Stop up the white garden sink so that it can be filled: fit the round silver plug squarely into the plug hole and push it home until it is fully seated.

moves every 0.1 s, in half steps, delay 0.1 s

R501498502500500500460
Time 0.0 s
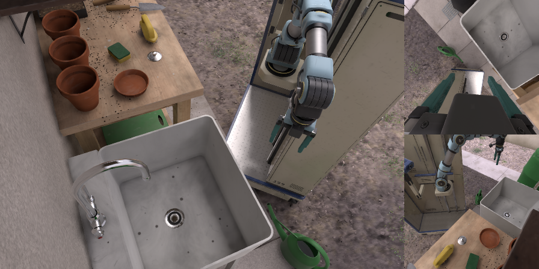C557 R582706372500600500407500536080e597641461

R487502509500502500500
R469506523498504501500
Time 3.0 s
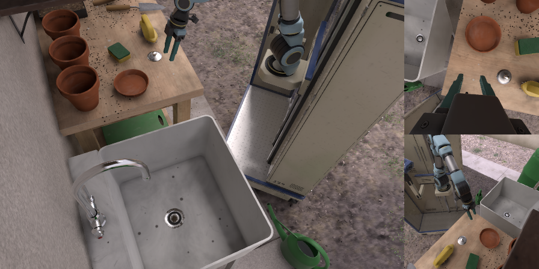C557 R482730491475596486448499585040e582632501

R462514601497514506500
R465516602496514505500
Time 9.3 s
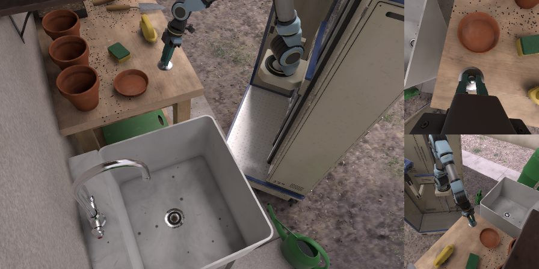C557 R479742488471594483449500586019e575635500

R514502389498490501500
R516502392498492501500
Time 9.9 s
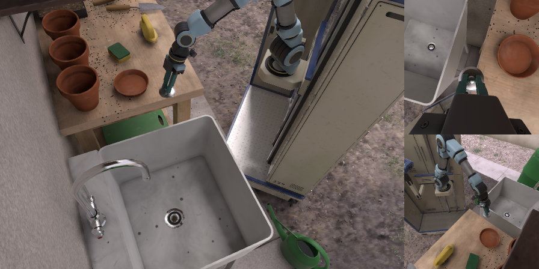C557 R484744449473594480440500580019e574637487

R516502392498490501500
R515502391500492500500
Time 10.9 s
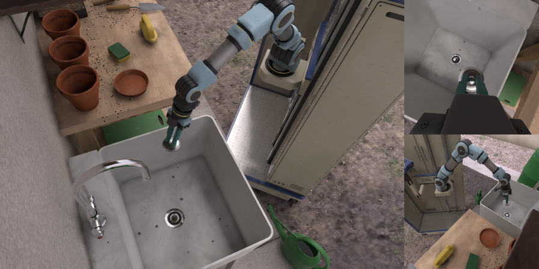C557 R491752391477594476428500569019e568654457

R508566415498492501500
R506574425498490501500
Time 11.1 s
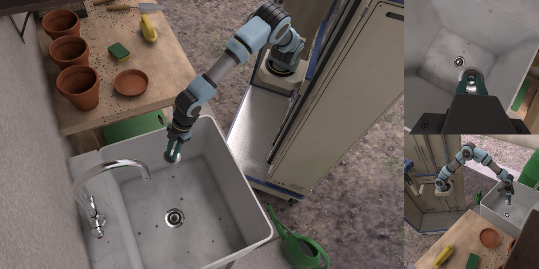C557 R492759381477594475426500567019e566660450

R506582434498490501500
R503590442498492501500
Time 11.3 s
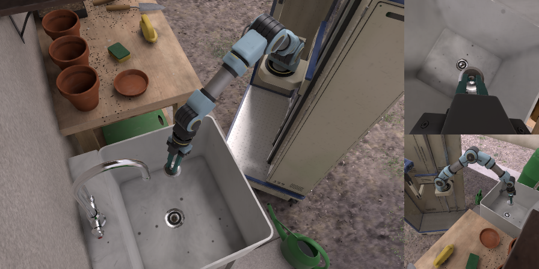C557 R493767373478594474424500564019e563667445

R503594449500492500500
R503596453500494500500
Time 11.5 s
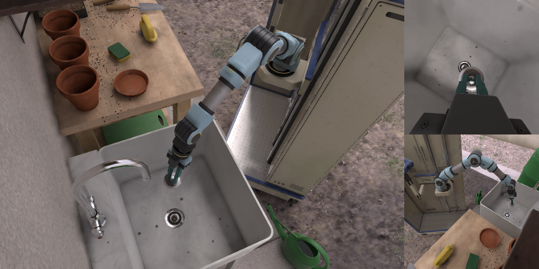C557 R493778367479594473422500562019e560675440

R501594454498496501500
R502598456
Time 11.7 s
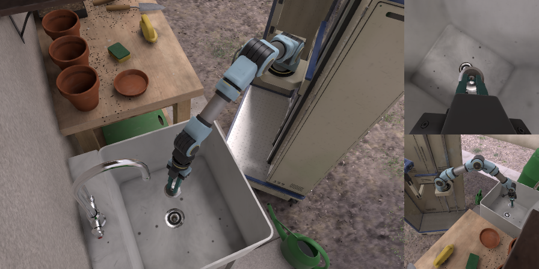C557 R493789362480594473420500561019e558684435

R501596459
R501588468
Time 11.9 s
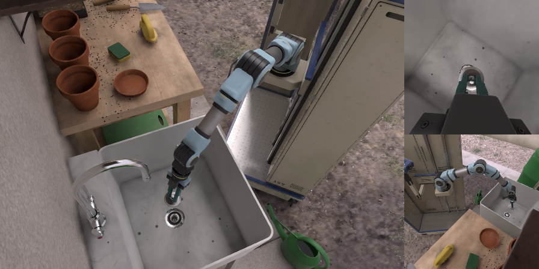C557 R493799357480594473420500560019e557694431

R501580479
R502564490
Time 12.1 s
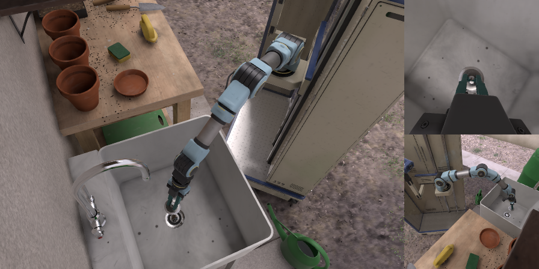C557 R493807354480594473420500560019e556698430

R500546496
R500526500
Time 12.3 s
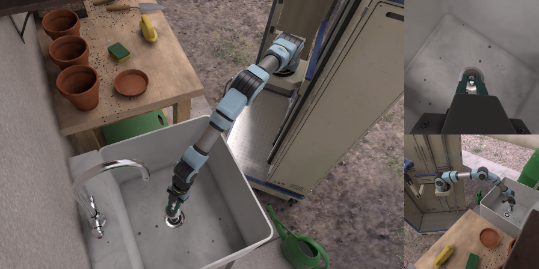C557 R493815353479594472420500560019e555704428

R501512502
hold
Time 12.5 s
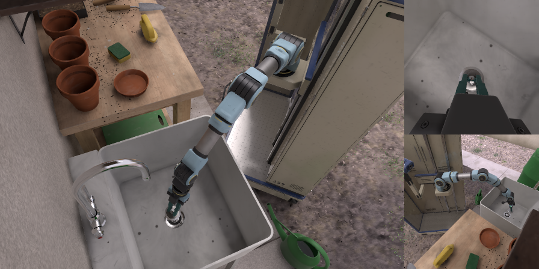C557 R493818353479594472420500560019e555707428

R500498500
hold
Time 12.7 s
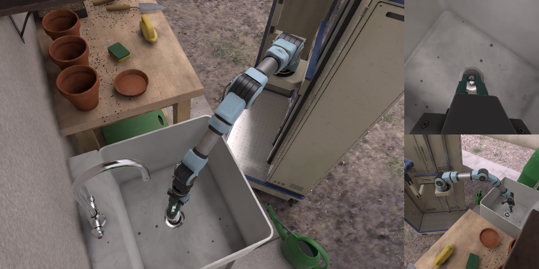C557 R493819353479594472420500560019e555707428

hold
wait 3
R499496503
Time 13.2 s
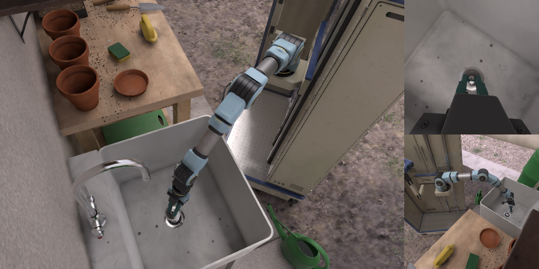C557 R493819353479594472420500560019e555708428

hold
hold
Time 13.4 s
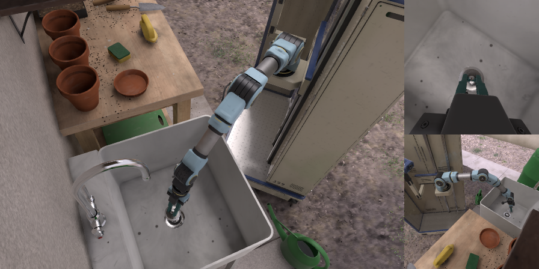C557 R493819353479594472420500560019e554707428

hold
R505520504
R506544508
